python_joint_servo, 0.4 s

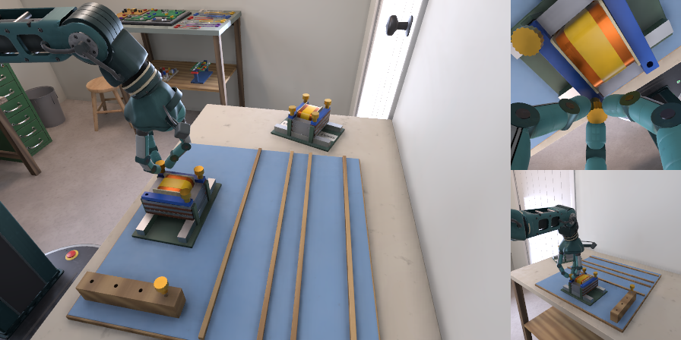R joints -11 24 67 10 -60 163, 536 103 102, -13 -5 -99, -89 -43 14, 14, tips 0 -14 151, 14 8 151, -13 8 152. Torso joints 837. Base. Camera 839 -286 455, -21 74 -64, 97 25 -3
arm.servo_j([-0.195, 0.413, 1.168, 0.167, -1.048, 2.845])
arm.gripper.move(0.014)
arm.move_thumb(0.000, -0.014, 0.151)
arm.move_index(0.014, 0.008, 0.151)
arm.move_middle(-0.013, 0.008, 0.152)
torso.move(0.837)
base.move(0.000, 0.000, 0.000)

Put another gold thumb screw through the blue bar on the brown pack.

arm.servo_j([-0.200, 0.409, 1.173, 0.136, -1.035, 2.889])
arm.gripper.move(0.019)
arm.move_thumb(0.000, -0.017, 0.151)
arm.move_index(0.016, 0.009, 0.151)
arm.move_middle(-0.014, 0.009, 0.152)
